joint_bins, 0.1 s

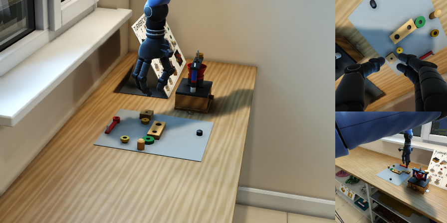R joints 103 20 -114 87 -71 14 99, 847 -72 125, -2 0 -100, 55 84 -1, 31, tips 0 -28 177, 15 26 178, -15 26 178. Torso joints 641. Base. Camera 261 1483 814, 29 -86 -42, -94 -35 6

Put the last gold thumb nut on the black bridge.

124 126 130 125 128 125 141 53 128 128 128 128 128 128 128 128 128 128 128 128 128
